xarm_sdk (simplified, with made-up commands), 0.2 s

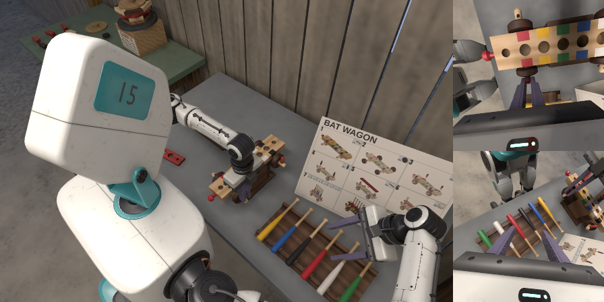R 414 -319 151, -23 53 -82, 70 68 24, 73. L 380 -3 94, 0 0 -100, 100 -1 0, 12. Base. Camera 2 -402 987, 41 50 -76, 71 -70 -9
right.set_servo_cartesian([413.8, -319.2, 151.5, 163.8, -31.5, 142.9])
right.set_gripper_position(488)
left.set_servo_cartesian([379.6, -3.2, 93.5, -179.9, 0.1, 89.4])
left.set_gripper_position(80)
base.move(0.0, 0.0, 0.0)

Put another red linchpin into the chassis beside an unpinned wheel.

left.set_servo_cartesian([379.6, -3.2, 93.4, -179.9, 0.1, 89.4])
left.set_gripper_position(173)
